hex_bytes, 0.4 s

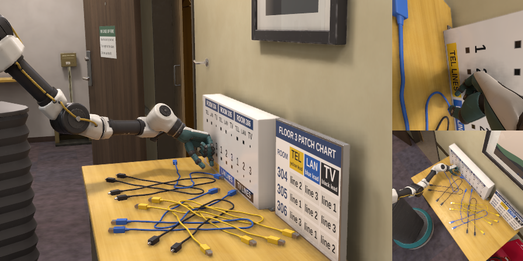R 24 458 1756, 41 78 -47, 75 0 66, 12, tips 15 28 124, 15 67 126, 6 43 74, -10 40 66, -21 39 59. Base. Camera 496, 0 19 98, 100 2 0

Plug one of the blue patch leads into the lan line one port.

89B8118C77F08017E7DFB800800800800800800800800800800800800800800800800800800
